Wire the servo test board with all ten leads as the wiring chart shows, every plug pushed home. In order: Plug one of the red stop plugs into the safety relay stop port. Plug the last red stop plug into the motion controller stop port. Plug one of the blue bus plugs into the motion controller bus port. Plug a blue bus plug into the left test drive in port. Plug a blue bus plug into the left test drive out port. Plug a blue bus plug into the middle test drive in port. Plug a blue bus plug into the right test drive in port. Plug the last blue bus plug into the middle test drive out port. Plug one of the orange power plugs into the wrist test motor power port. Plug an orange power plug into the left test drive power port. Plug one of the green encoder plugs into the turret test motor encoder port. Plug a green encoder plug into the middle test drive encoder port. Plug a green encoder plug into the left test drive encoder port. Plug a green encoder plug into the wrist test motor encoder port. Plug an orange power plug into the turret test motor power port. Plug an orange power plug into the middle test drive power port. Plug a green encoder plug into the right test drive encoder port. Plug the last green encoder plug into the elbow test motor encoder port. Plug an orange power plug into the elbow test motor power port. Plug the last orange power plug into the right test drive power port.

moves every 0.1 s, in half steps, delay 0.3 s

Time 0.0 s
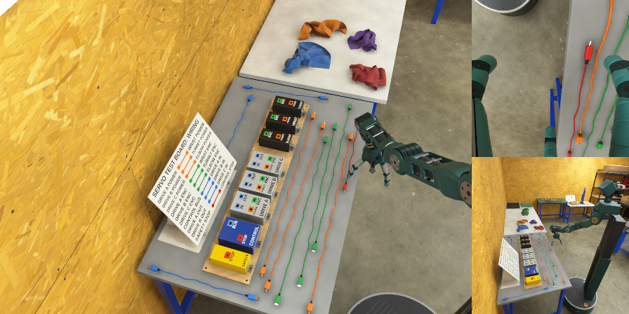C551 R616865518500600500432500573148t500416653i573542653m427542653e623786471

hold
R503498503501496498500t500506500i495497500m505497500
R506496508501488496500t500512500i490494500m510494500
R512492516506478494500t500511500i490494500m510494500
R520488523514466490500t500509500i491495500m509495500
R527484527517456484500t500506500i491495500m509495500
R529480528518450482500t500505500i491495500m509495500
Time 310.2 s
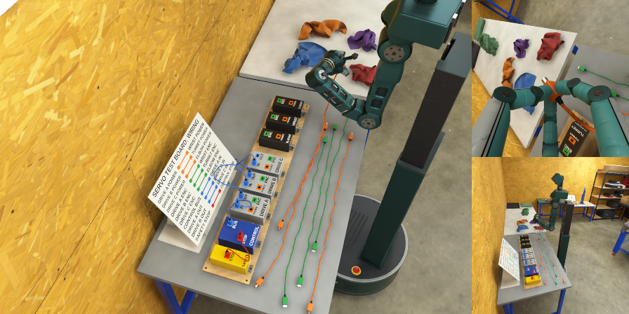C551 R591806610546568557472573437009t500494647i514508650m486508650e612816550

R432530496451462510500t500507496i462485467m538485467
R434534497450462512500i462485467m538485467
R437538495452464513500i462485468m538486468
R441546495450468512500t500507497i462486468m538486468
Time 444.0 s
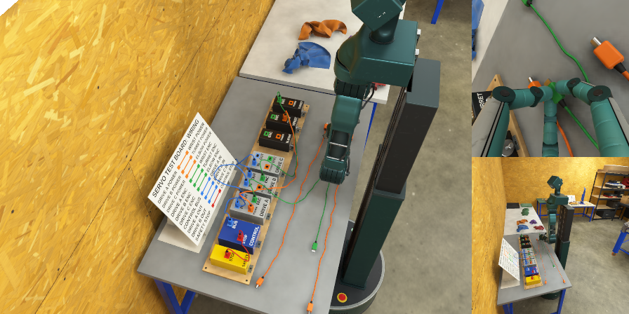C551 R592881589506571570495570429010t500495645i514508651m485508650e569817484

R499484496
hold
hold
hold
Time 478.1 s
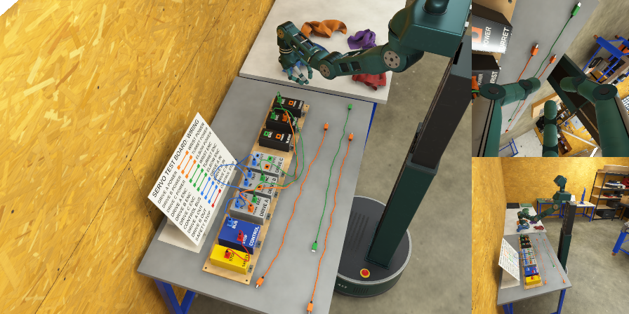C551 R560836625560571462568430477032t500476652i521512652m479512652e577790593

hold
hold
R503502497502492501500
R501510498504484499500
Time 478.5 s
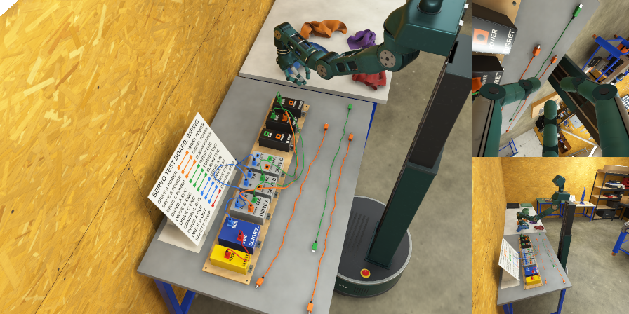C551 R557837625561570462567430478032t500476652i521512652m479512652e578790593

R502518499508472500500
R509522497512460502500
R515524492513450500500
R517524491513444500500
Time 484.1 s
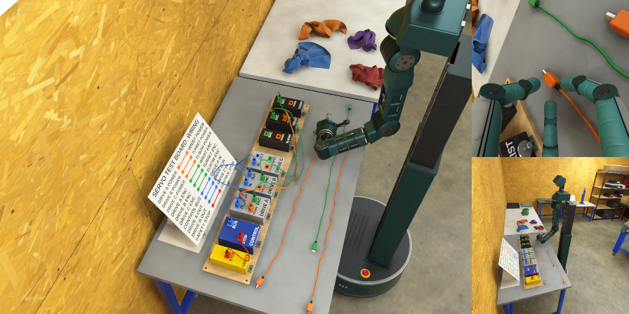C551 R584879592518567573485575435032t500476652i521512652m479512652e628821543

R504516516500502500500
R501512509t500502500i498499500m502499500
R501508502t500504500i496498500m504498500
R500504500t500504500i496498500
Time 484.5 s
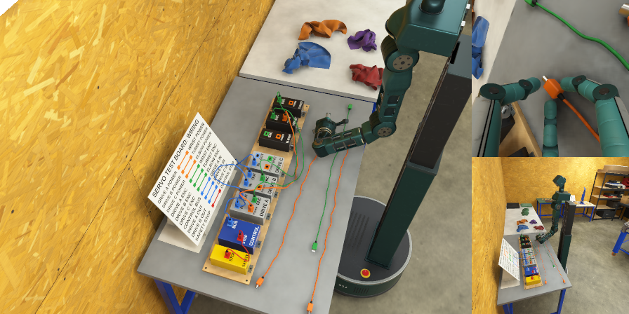C551 R584884598519567572482574435032t500476652i521512652m479512652e625821543

R500504500t500504500i496498500m503498500
R500506500t500507498i491495496m509495496
Rt500517492i479488487m521488487
Rt500522488i472484480m528484480
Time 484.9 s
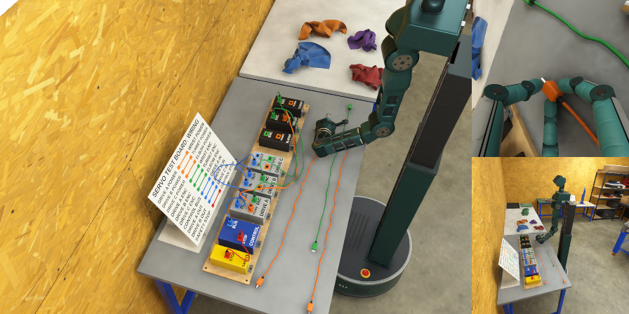C551 R585885598519567572482574436024t500480652i517510652m482510652e624821543

Rt500513492i477487484m524486484
Rt500508495i477487484
Rt500514491i469482475m532482475
R500500500t500515491i467481473m533481473
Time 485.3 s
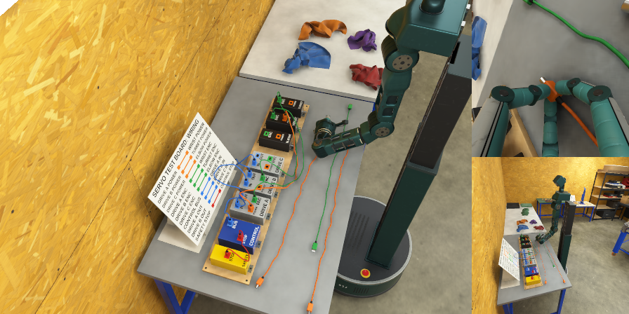C551 R585886598519567572482574436011t500491647i514508651m486508651e623821543

R499494498t500515490i466481472m534481472
R499486496i466481472m534481472
R498474493t500513492i466481472m534481472
R497464491i466482471m534481471
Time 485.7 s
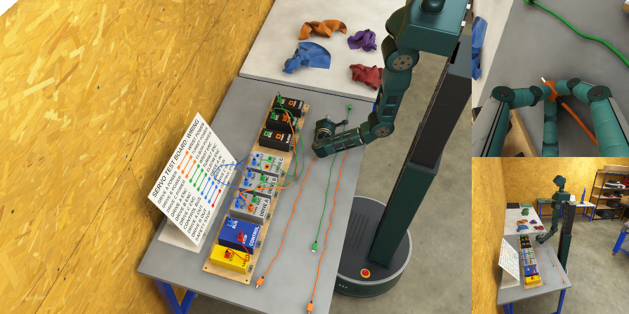C551 R585886598519567572482574436010t500493647i514508650m486508650e623821543

R497458489t500511493i466482471m535482471
R497460489i465482471m535482471
R497468491i465482471m535482471
R498480493i465482471m535482471
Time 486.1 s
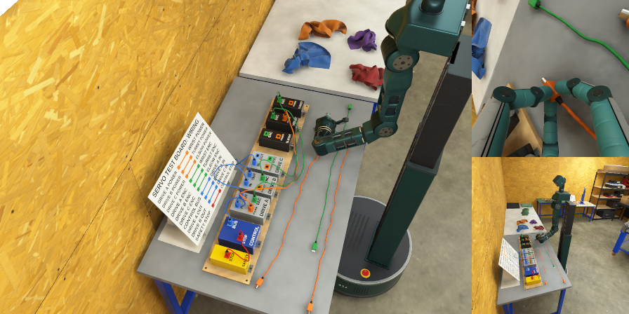C551 R584880597519567572482574435009t500494646i514508650m486508650e626821543

R499490498i465482471m535482471
Rt500510494i465483471m535483471
R500500500i465483471m536483471
Ri464483470m536483470
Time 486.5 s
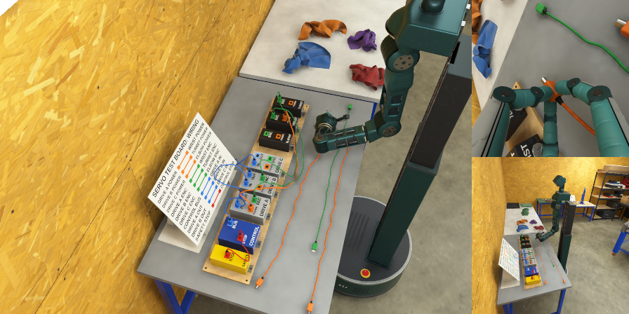C551 R584874595519567572482574435009t500494646i514508650m486508650e629821543

R502498501i464483470m536483470
R505486504502504499500i464483470m536483470
R510470507504506499500i464484470m536483470
R519448512507512498500i464484470m536484470
R528428517509518497500t500509495i464484470m537484470
R535410523512522495500i463484469m537484469
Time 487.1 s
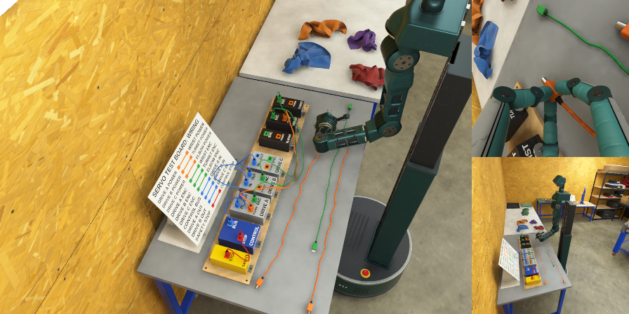C551 R584873595520566572482575436009t500494646i514508650m486508650e629821543

R539402524514524494500i463484469m537484469
R539398524516524496500i463484469m537484469
R540396525518526497500t500508496i463484469m537484469
R540396525518526497500i463484469m537484469
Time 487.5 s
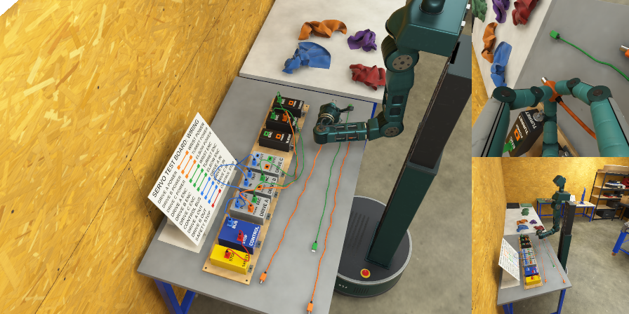C551 R590858599530562573476579443009t500494646i514508650m486508650e632820542

R538396526518526497500i463484468m537484468
R538396526520526498500i463484468m538484468
R540396527520524498500i462484468m538484468
R540396527520524498500t500507496i462484468m538484468
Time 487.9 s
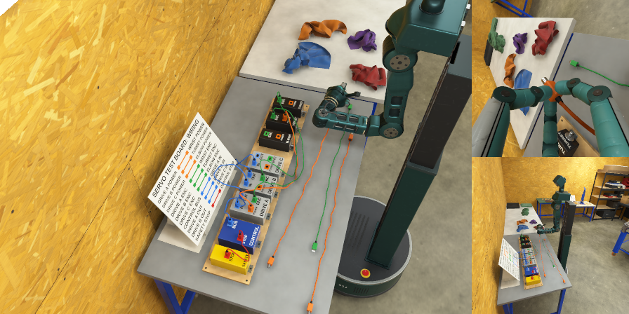C551 R599836604544553572468584457009t500494646i514508650m486508650e632820540

R540396527520524498500i462484467m538484467
R538396526520524498500i462484467m538484467
R538396526520524498500i462484467m538484467
R538396526521522498500t500506497i462484467m538484467
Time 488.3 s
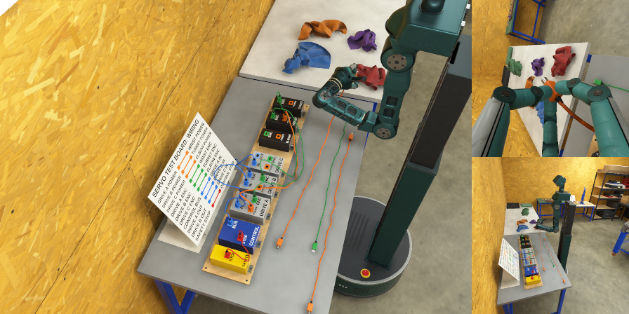C551 R607814609557544569462589474009t500494646i514508650m486508650e626821540

R536400526520520498500i462484467m538484467
R523416520513514500500i462484467m539484467
R504442514501506502500i462484467m539484467
R476478503488492507500t500505497i462484467m539485467
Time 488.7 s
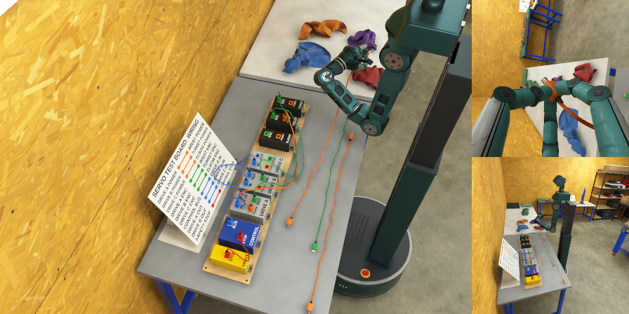C551 R616792615569535563460591493009t500494646i514508650m486508650e616821546

R451510496474480511500t500505498i462485467m538485468
R431532487465472512500i462485467m538485468
R421546484458466514500i462485467m539485467
R417552483457462516500t500505498i462485467m539485467
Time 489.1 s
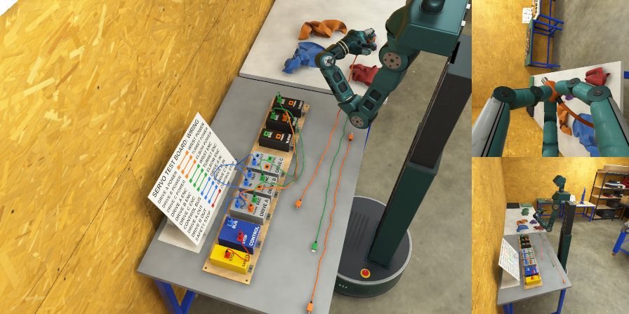C551 R617779618571537560457590495009t500494646i514508650m486508650e607819553

R419552486457460518500i462485467m539485467
R419552486459458519500t500504498i462485467m539485467
R419552486460458521500i461485467m539485467
R421552486460460521500i461485467m539485467
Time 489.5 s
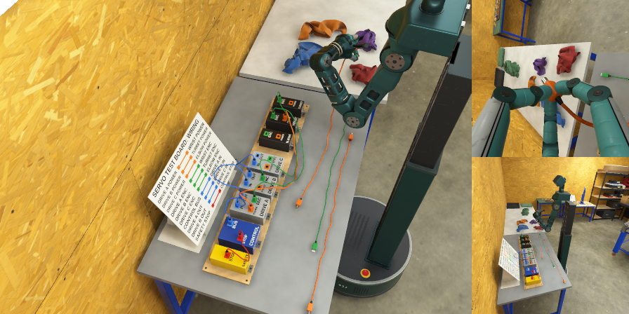C551 R601789615551560561454579460009t500493647i514508650m486508650e601818553

R422554489461462524500i462485467m539486467
R429556493463464526500i462486467m539486467
R434560497462468528500t500503499i461486467m539486467
R444562506462476528500i462486467m539486467
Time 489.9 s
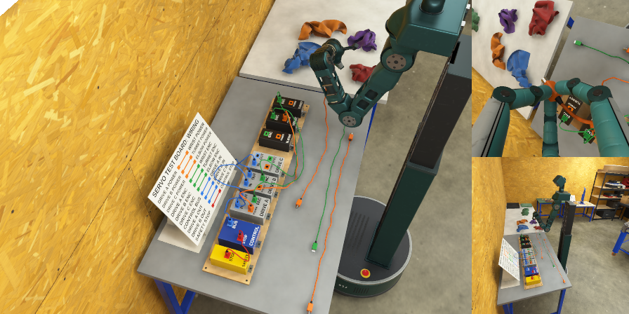C551 R583801611525583551462556426009t500493647i514508650m486508650e596817554

R454566513460482528500i462486467m539486467
R461572517456492528500i462486467m539486467
R468574522452500527500t500502499i462486467m539486467
R472574525449508524500i462486468m539486468
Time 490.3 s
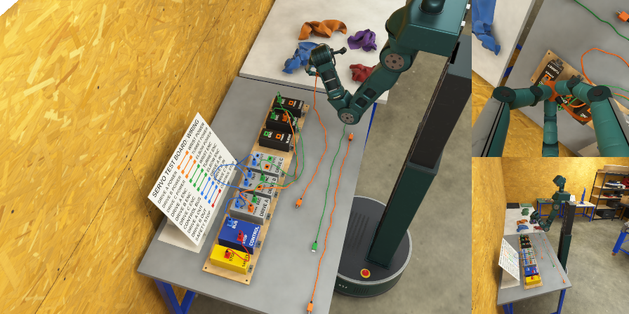C551 R568814610499596528474527407009t500493647i514508650m486508650e597817557

R475572526447514522500t500502500i462486468m539486468
R478570525447518517500i462487468m539486468
R480566525446522513500i462487468m539486467
R482560526450522508500i461486468m539486467
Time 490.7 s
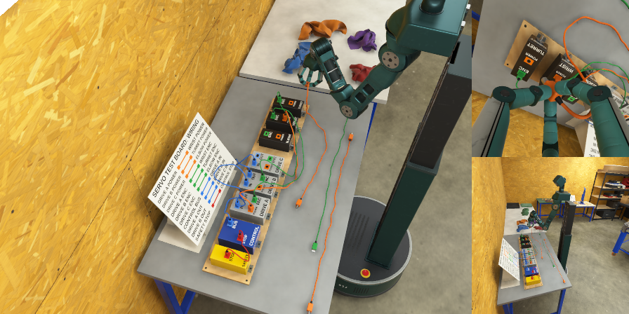C551 R559829612481598494475489404010t500493647i514508650m486508650e600816564

R482556526455522503500t500501500i461486467m539486467
R481550530466516502500i462487468m539487467
R479542535479512502500i462487468m539487467
R478536537489506501500i462487468m539487467
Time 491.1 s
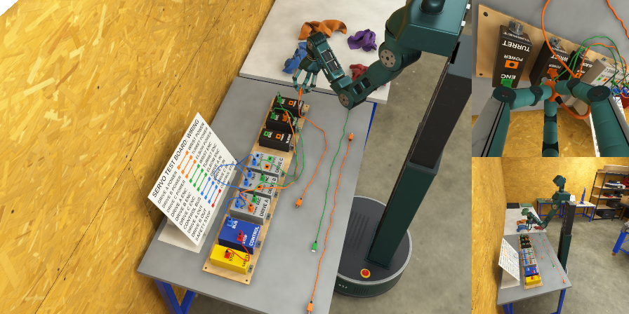C551 R554843616469586460465450421010t500493647i514508650m486508650e599812575

R481532536i461487468m539487468
R484530531i461487468m539487468
R487526523t500500501i461487468m539487468
R492518514i461487468m539487468
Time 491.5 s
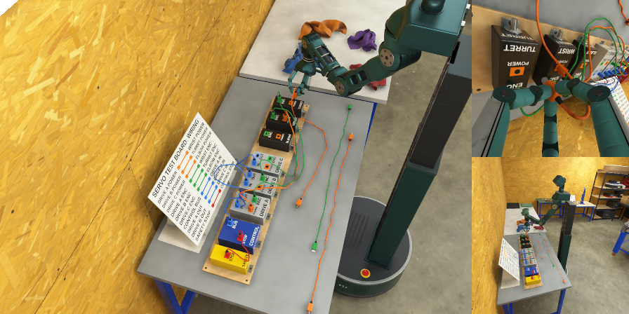C551 R549852623464577447459436435010t500493647i514508650m486508650e596805585

R496512507i461487467m539487467
Ri461487467m539487467
Ri461487467m539487467
R500500500i461487467m539487467
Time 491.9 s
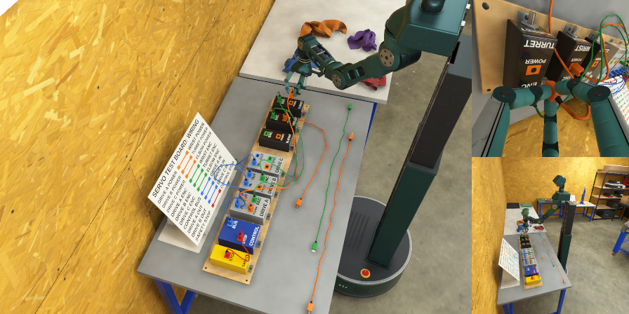C551 R547858628464577447459436435010t500493647i514508650m486508650e593801590

Rt500499501i461487467m539487467
Ri461487467m539488467
R500502500502500499500i461488467m539488467
R500506500503500497500i461488467m539488467
R501512498506500495500i461488467m539488467
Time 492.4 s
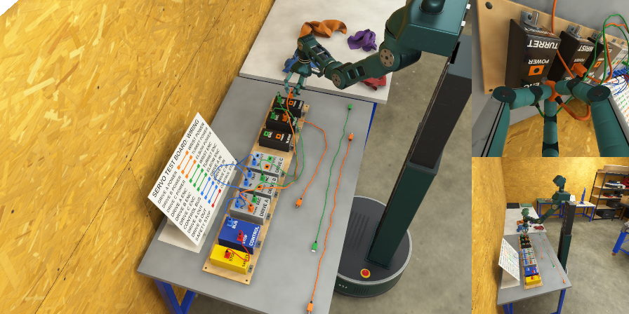C551 R546858628464577447459436435010t500493647i514508650m486508650e593801590

R501516498507500496500i461488467m540488467
R501518498507500496500i461488467m540488467
R498516499505498497500i461488467m540488467
R498514499502498499500i461488467m540488467
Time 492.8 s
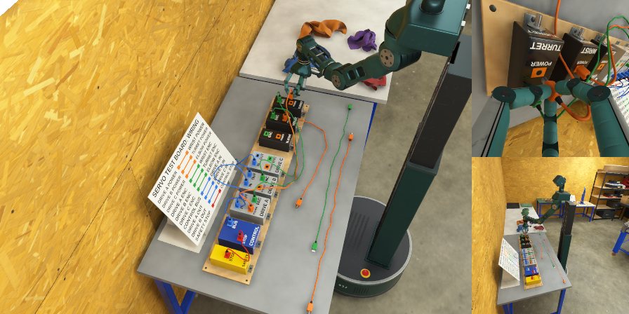C551 R547860628466580450458439433010t500492647i514508650m486508650e593802589

R500512500502500499500i461488467m540488467
R500508500i461488467m540488467
R501506498i461488467m540488467
Ri460488467m540488467
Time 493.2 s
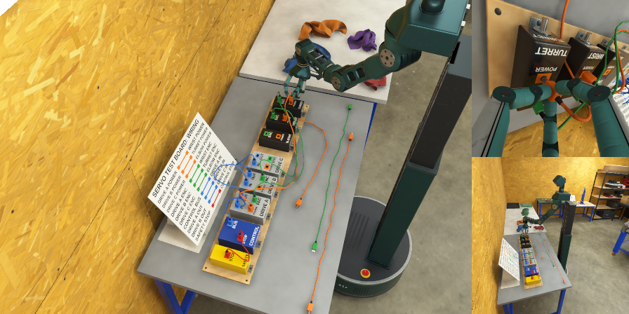C551 R546864628468582452457442430010t500492647i514508650m486508650e592803588

Ri461488467m540488467
Ri461488467m540488467
Ri461488467m540488467
Rt500503499i455483455m545483455
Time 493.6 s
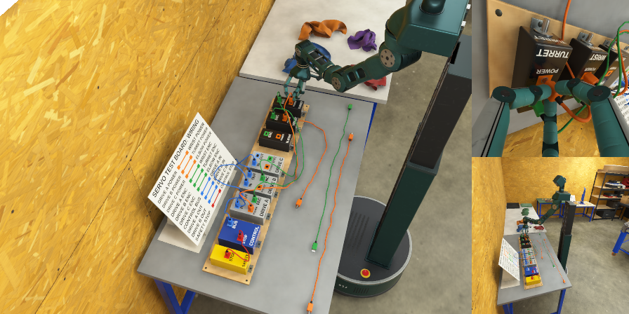C551 R546864628468582453457443430010t500492648i514508650m486508650e592803588

R500504500t500506497i454482450m546482451
R500508500t500507497i455483454m545483454
R500514500i456484456m544483456
R498520499i456484456m544483456
R499522498i456484456m544483456
R497524497i456484456m545483455
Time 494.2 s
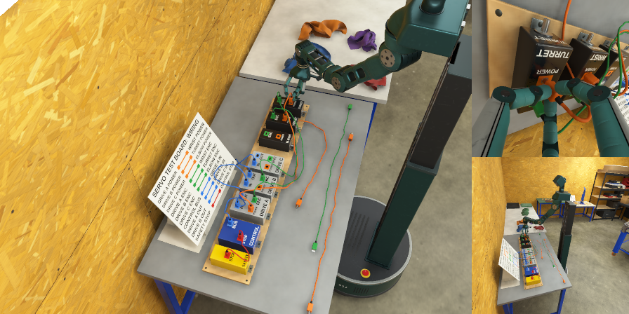C551 R546865628468582453457443430010t500493647i514508650m486508650e592803588

R497526497i456484456m544483455
R497524497t500521482i461478463m539478463
R497520495
R497520495t500521483
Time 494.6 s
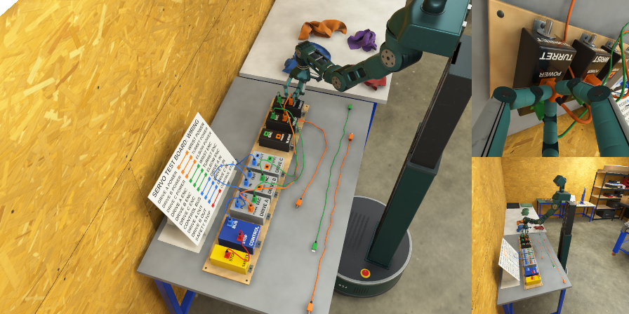C551 R546867628467582453457443430009t500493647i514508650m486508650e592802588

Rt500519485
R497518495t500518486
R497516495t500514490i469482475m532482475
R499508498t500505497i488493494m512493494
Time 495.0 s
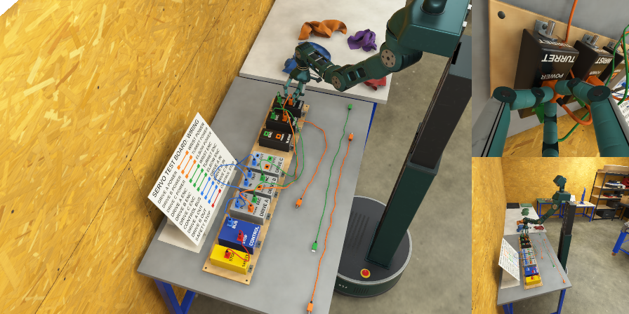C551 R546868628467582453457443430008t500496645i514508650m486508650e592802588

R500502500t500499500i500500501m500500501
R500500500t500498500i501500500m499500500
Rt500498500i501500499m499500499
Rt500497500i501500499m499501499
Ri501501500m498501500
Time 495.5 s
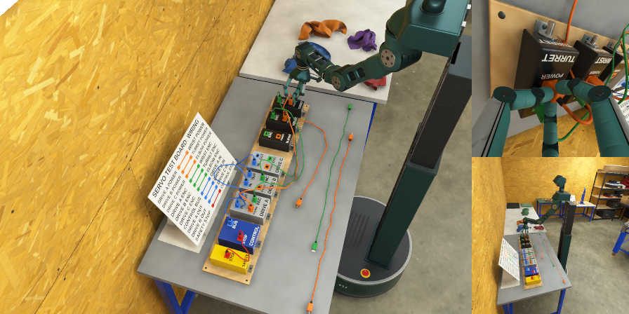C551 R546867629468582453457443430010t500495645i515509651m485509651e592802588

R501494502i501501500
R503488505
R505476510
R509468513t500493504i501501501m499501501
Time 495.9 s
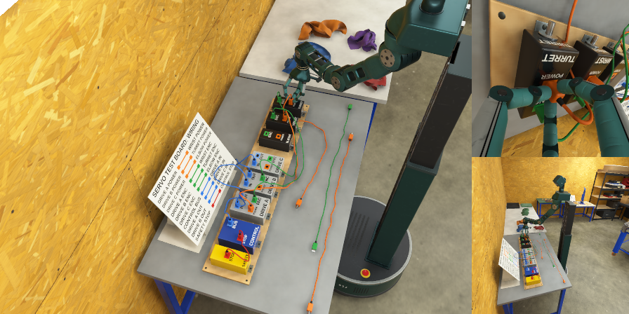C551 R546868628468582453457443430015t500492645i517510650m483510651e592803588

R510462516t500489506i502501501m498501501
R509464513t500488506i503502501m498501501
R507472511t500492504i502501501m498501501
R505482506t500495502i502501501m498501501
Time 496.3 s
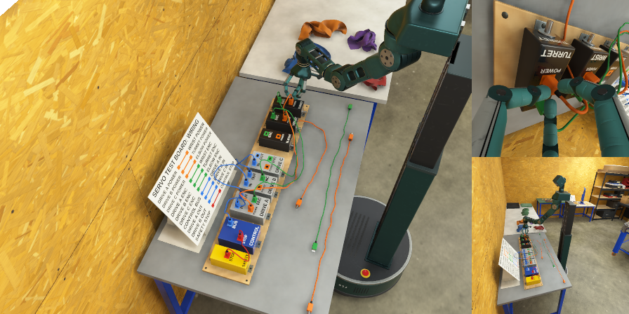C551 R547863630468582453457443430018t500490646i518510651m482510651e593802589

R503492503t500497501
hold
hold
Rt500499500
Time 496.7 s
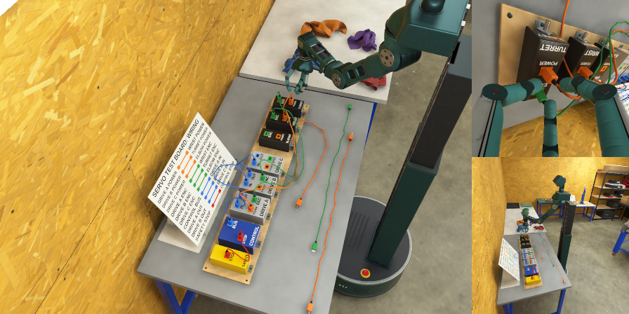C551 R549857632468582453457443430030t500478652i520512652m480512652e593801590

R499498498
R499492496499504502500
R501484490500508506500
R503470478501516511500
R502458465502524515500
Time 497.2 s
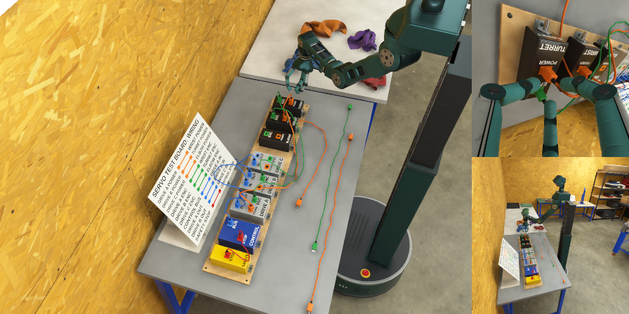C551 R549856633468582453457443430032t500476652i521512652m479512652e593801590

R501456448498534520500
R501460435495540524500
R501472423491544524500
R499484414484548524500
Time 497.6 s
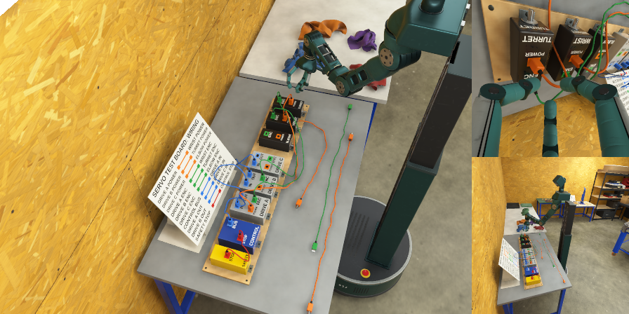C551 R549849627454579459452440436032t500476652i521512652m479512653e597806585

R499498408477548520500
R497508407472548517500
R495516406467546513500
R494520408464544510500
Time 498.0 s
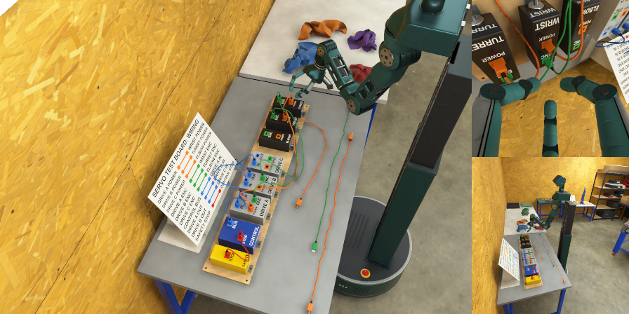C551 R549844611430567474446427459032t500476652i521512652m479512653e607816568

R493524412459542504500
R494524417456538501500
R493526419454534499500
R493526420453532496500
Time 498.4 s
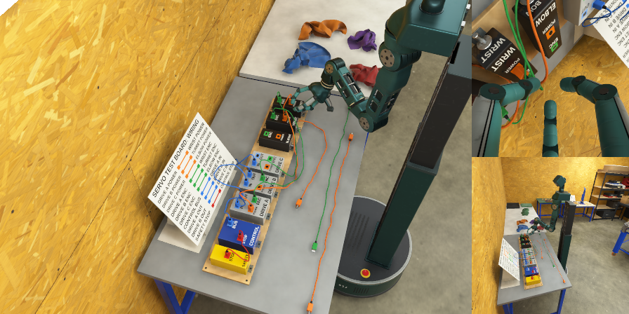C551 R547847592418556485444417497032t500476652i521512652m479512653e617821549

R494526423450530491500
R496524425449528489500
R497524428450526487500
R496522430449526482500
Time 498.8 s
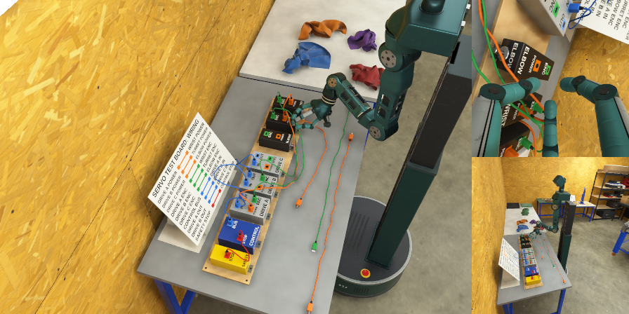C551 R546852574416553488446425539032t500476652i521512652m479512653e624821538

R498522432450524480500
R497520434450522479500
R499520435450520479500
R499520435451520477500
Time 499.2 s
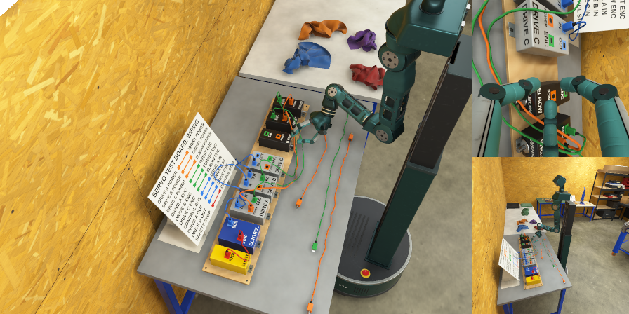C551 R545857559420558484451452572032t500476652i521512652m479512653e629820534

R500520437452520473500
R500520439452518471500
R500520439453518469500
R501520442456518468500
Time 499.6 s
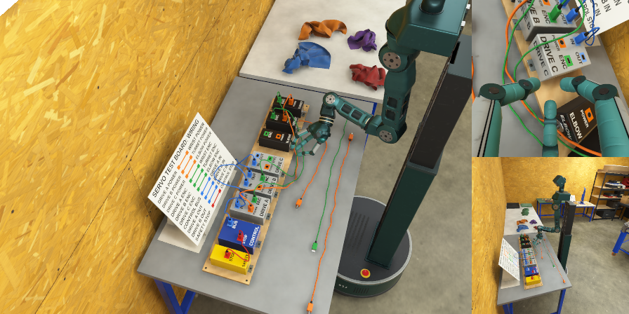C551 R546862543429565473460495591032t500476652i521512652m479512653e632820534

R503520442456518466500
R503522442456518466500
R504524440459518464500
R504526440459516462500
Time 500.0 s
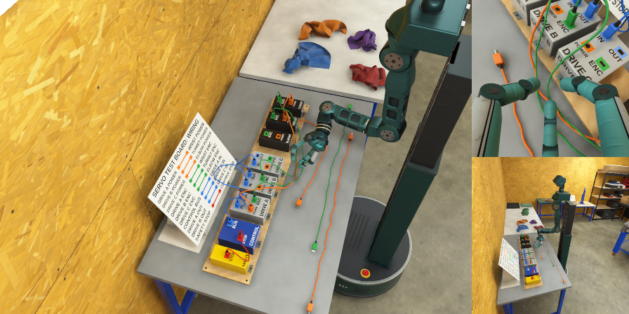C551 R546866531440570461474529592032t500476652i521512652m479512653e632820536

R505528443460516461500
R504530447462516459500
R503528451467514463500
R505526456473512467500
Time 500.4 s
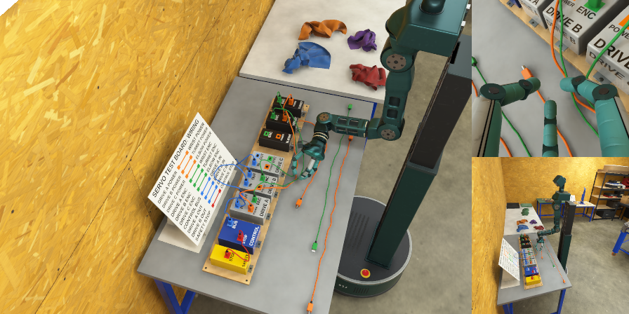C551 R547872518454571446498560580032t500476652i521512652m479512653e631820538

R504520468480508475500
R502514480488504484500
R500506492494502492500
R501502498
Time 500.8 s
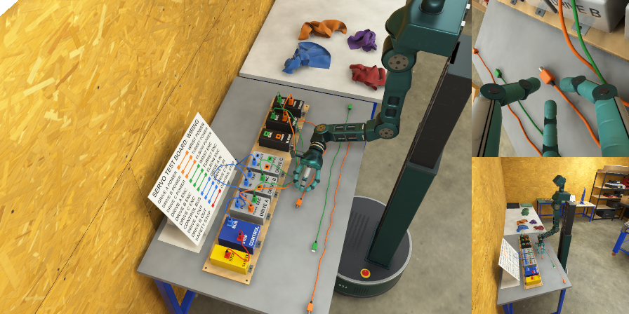C551 R549877507467568435524573564032t500476652i521512652m479512653e629821540

R500500500
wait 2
R497504495499502502500
R495508488499506502500
R490514478499508502500
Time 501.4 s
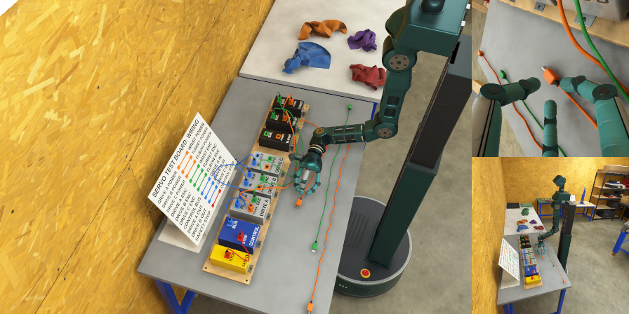C551 R549879505470567432528574561032t500476652i521512652m479512653e627821541

R488518471500508500500
R487520473500508500500
R491520481
R493516488
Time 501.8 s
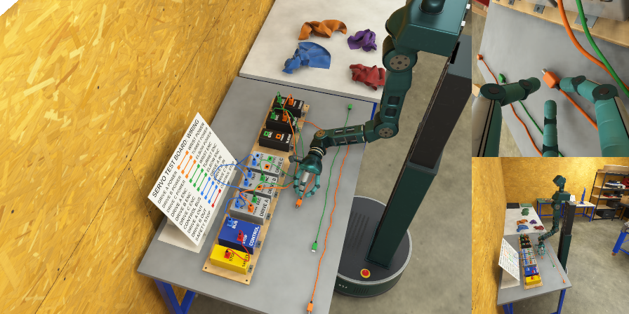C551 R548880503467567433530575560032t500476652i521512652m479512653e628821541

R494510492t500502500i498499500m503499500
R499506496t500504500i496498500m504497500
R500504500t500504500
R500506500t500502500i499499500m501500500
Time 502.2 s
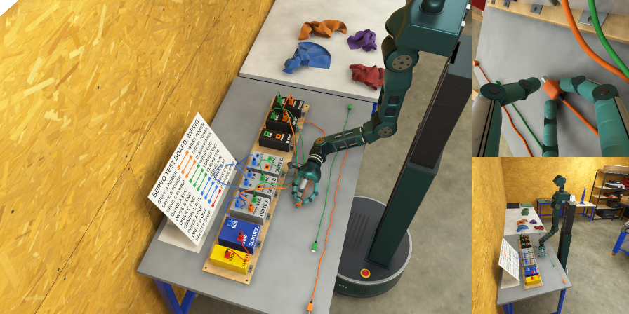C551 R546884498464567435532575559032t500476652i521512652m479512653e626821542

R500506500t500507497i491495496m510494495
Rt500516492i480488488m521488488
Rt500523487i472484480m529483479
Rt500515491i474485481m527485481
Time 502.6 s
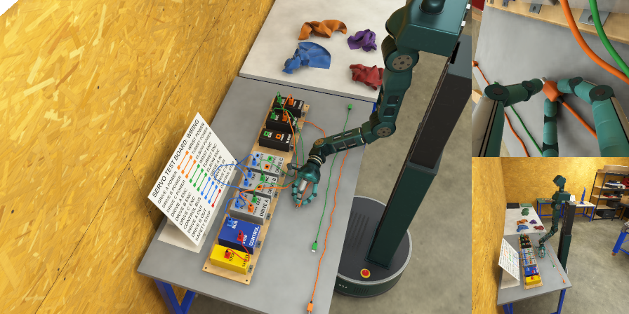C551 R545885498464566434532575559023t500480652i517510652m483510652e624821542

Rt500515490i466481472m534481471
Rt500514491
R500498500t500513492
R501492502i466481472m534481471
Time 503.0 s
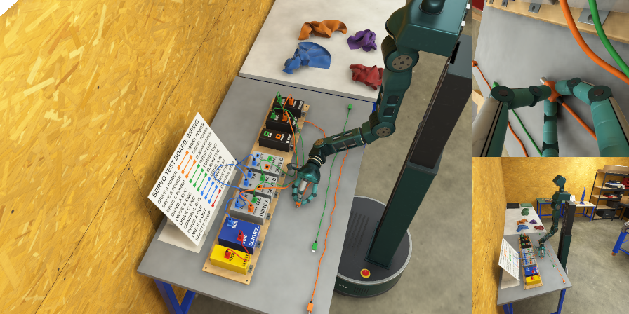C551 R545886498464566434531575559011t500492646i515508651m486508651e624821542

R505480506t500512493i466481472m534481471
R505468510i466481472m535481471
R507460511t500511494i466482472m535481471
R505458510i465482471m535482470
